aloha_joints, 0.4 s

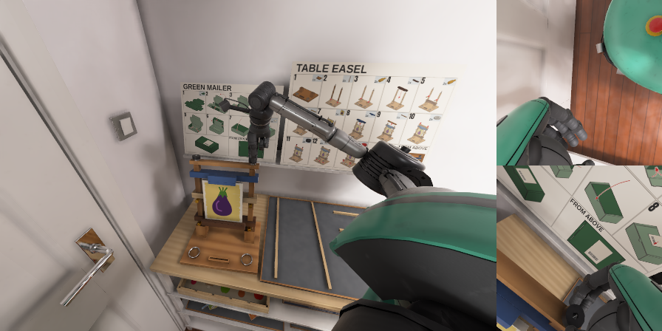R joints 68 66 -47 100 63 -102 62, 484 -369 1161, -19 17 -97, 76 -60 -25, 22, tips 14 27 124, 24 64 125, 6 64 125, -10 42 56, -22 42 51. L joints -12 9 5 33 -2 -25 -4, 4 360 482, -68 16 -72, -73 -9 67, 25, tips 15 -27 124, 21 -67 126, 4 -66 125, -12 -68 122, -27 -70 109. Torso joints 370. Base. Head -36 31. Camera 83 -53 1451, 68 -50 -53, -59 -81 1
[-0.212, 0.164, 0.095, 0.574, -0.028, -0.441, -0.072, 0.26, 0.015, -0.027, 0.124, 0.021, -0.067, 0.126, 0.004, -0.066, 0.125, -0.012, -0.068, 0.122, -0.027, -0.070, 0.109, 1.179, 1.146, -0.828, 1.751, 1.100, -1.773, 1.086, 0.23, 0.014, 0.027, 0.124, 0.024, 0.064, 0.125, 0.006, 0.064, 0.125, -0.010, 0.042, 0.056, -0.022, 0.042, 0.051, 0.370, 0.000, 0.000, 0.000, -0.627, 0.542]

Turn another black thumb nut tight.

[-0.212, 0.164, 0.095, 0.574, -0.028, -0.441, -0.073, 0.26, 0.015, -0.026, 0.124, 0.021, -0.067, 0.125, 0.004, -0.066, 0.125, -0.012, -0.068, 0.122, -0.027, -0.070, 0.109, 1.231, 1.064, -0.871, 1.706, 1.016, -1.938, 1.319, 0.08, 0.017, 0.047, 0.118, 0.022, 0.054, 0.123, 0.006, 0.056, 0.122, -0.011, 0.042, 0.057, -0.021, 0.042, 0.051, 0.370, 0.000, 0.000, 0.000, -0.625, 0.542]
